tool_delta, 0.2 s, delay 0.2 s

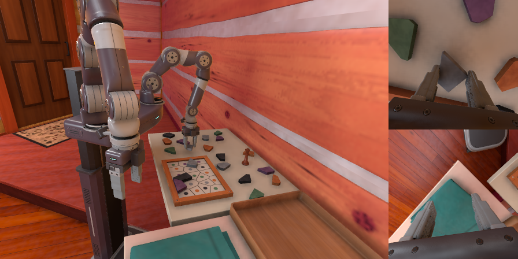R -159 363 466, -1 100 0, 33 0 94, 65. L 5 566 1129, 0 100 0, 92 0 40, 48. Base. Camera 614, 2 38 93, 100 -5 0

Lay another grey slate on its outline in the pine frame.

R500500500500500500500 L444494481500500484492 B500500500
